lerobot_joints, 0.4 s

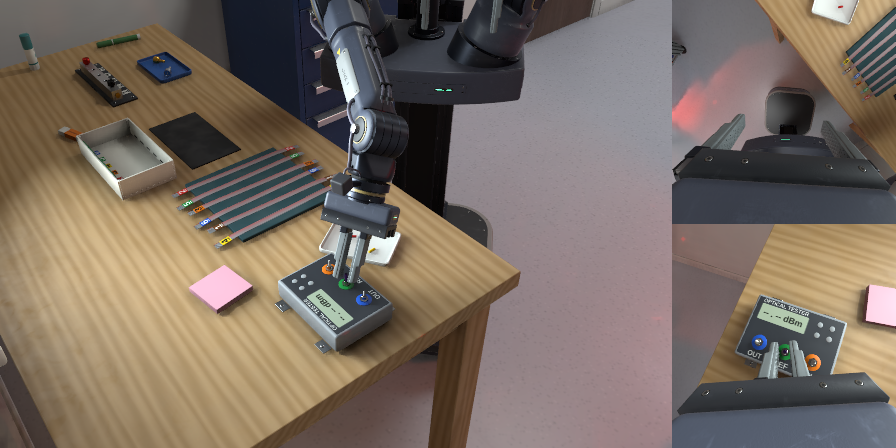R joints -16 85 -1 29 -46 49 52, 778 -47 863, 52 -15 -84, -28 -96 0, 15. L joints -35 14 -2 101 -17 77 38, 368 85 1111, 0 0 -100, 0 -100 0, 110. Torso joints 533. Camera 1536 107 1597, -75 -17 -63, -20 98 -3
{"right_j1.pos": -15.6, "right_j2.pos": 84.7, "right_j3.pos": -0.8, "right_j4.pos": 28.9, "right_j5.pos": -45.7, "right_j6.pos": 49.1, "right_j7.pos": 51.5, "right_grip.pos": 14, "left_j1.pos": -34.6, "left_j2.pos": 13.8, "left_j3.pos": -2.2, "left_j4.pos": 101.3, "left_j5.pos": -16.8, "left_j6.pos": 76.5, "left_j7.pos": 38.1, "left_grip.pos": 100, "t1.pos": 532.7}

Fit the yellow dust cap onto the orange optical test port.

{"right_j1.pos": -16.0, "right_j2.pos": 83.0, "right_j3.pos": -0.8, "right_j4.pos": 30.0, "right_j5.pos": -45.5, "right_j6.pos": 49.9, "right_j7.pos": 51.6, "right_grip.pos": 14, "left_j1.pos": -34.6, "left_j2.pos": 13.7, "left_j3.pos": -2.1, "left_j4.pos": 101.4, "left_j5.pos": -16.8, "left_j6.pos": 76.5, "left_j7.pos": 38.1, "left_grip.pos": 100, "t1.pos": 532.7}
